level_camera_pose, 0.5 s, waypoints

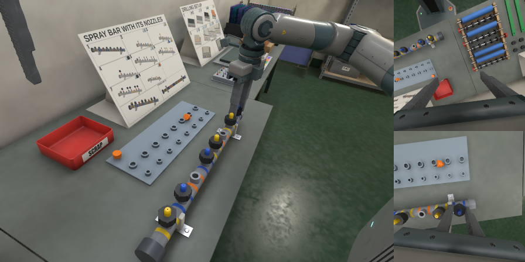R 171 384 624, 0 100 0, 68 0 73, 34. L -257 151 239, 0 100 0, -63 0 -78, 128. Base. Camera 470, 6 61 79, 99 -10 0
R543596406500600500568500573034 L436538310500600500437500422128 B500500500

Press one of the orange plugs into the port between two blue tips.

R543596406500600500571500571045
